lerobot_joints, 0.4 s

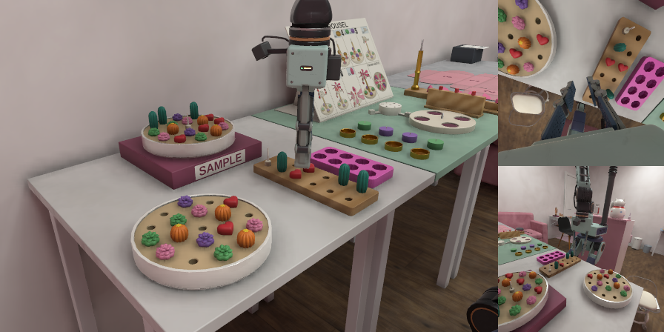R joints -15 33 23 109 -18 41 11, 421 257 112, 0 1 -100, 61 -80 -1, 30. Torso joints 332. Camera 3 754 377, 68 -60 -41, -67 -74 -2
{"j1.pos": -14.6, "j2.pos": 33.0, "j3.pos": 23.1, "j4.pos": 109.0, "j5.pos": -18.4, "j6.pos": 41.1, "j7.pos": 10.9, "grip.pos": 22, "t1.pos": 332.4}

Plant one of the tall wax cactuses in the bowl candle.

{"j1.pos": -3.1, "j2.pos": 27.8, "j3.pos": 24.5, "j4.pos": 120.1, "j5.pos": -18.8, "j6.pos": 35.8, "j7.pos": -3.5, "grip.pos": 22, "t1.pos": 332.4}
